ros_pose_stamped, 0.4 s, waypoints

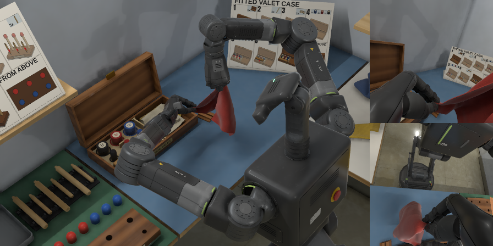R 432 -149 315, 36 -23 -90, -76 49 -43, 0, tips 16 43 124, 28 49 125, 6 44 124, -10 43 56, -22 42 51. L 542 -129 164, -25 -80 -55, -87 43 -23, 0, tips 14 -39 125, 23 -47 125, 5 -50 126, -10 -43 56, -22 -42 51. Base. Camera -484 926 1496, 51 -51 -69, -73 -68 -5
right_pose: {position: {x: 0.4324, y: -0.1487, z: 0.3152}, orientation: {x: -0.468, y: 0.857, z: -0.192, w: 0.103}}
right_gripper: {position: 0.0000}
right_thumb: {thumb_x: 0.0159, thumb_y: 0.0432, thumb_z: 0.1242}
right_index: {index_x: 0.0276, index_y: 0.0494, index_z: 0.1254}
right_middle: {middle_x: 0.0064, middle_y: 0.0443, middle_z: 0.1244}
right_ring: {ring_x: -0.0100, ring_y: 0.0428, ring_z: 0.0559}
right_little: {little_x: -0.0216, little_y: 0.0417, little_z: 0.0509}
left_pose: {position: {x: 0.5418, y: -0.1292, z: 0.1642}, orientation: {x: 0.418, y: -0.774, z: 0.332, w: 0.341}}
left_gripper: {position: 0.0000}
left_thumb: {thumb_x: 0.0138, thumb_y: -0.0388, thumb_z: 0.1252}
left_index: {index_x: 0.0234, index_y: -0.0468, index_z: 0.1245}
left_middle: {middle_x: 0.0051, middle_y: -0.0501, middle_z: 0.1260}
left_ring: {ring_x: -0.0100, ring_y: -0.0433, ring_z: 0.0557}
left_little: {little_x: -0.0218, little_y: -0.0416, little_z: 0.0509}
base: {forward: 0.0000, left: 0.0000, turn_left: 0.000}

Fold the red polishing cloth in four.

right_pose: {position: {x: 0.4149, y: -0.1445, z: 0.3052}, orientation: {x: -0.496, y: 0.843, z: -0.180, w: 0.106}}
right_thumb: {thumb_x: 0.0185, thumb_y: 0.0706, thumb_z: 0.1104}
right_index: {index_x: 0.0199, index_y: 0.0355, index_z: 0.1190}
right_middle: {middle_x: 0.0041, middle_y: 0.0340, middle_z: 0.1177}
right_ring: {ring_x: -0.0100, ring_y: 0.0429, ring_z: 0.0557}
right_little: {little_x: -0.0209, little_y: 0.0415, little_z: 0.0511}
left_pose: {position: {x: 0.5596, y: -0.1264, z: 0.1842}, orientation: {x: 0.342, y: -0.853, z: 0.279, w: 0.277}}
left_thumb: {thumb_x: 0.0185, thumb_y: -0.0706, thumb_z: 0.1100}
left_index: {index_x: 0.0193, index_y: -0.0348, index_z: 0.1189}
left_middle: {middle_x: 0.0048, middle_y: -0.0352, middle_z: 0.1172}
left_ring: {ring_x: -0.0101, ring_y: -0.0436, ring_z: 0.0554}
left_little: {little_x: -0.0211, little_y: -0.0408, little_z: 0.0516}
base: {forward: 0.0004, left: 0.0001, turn_left: 0.000}
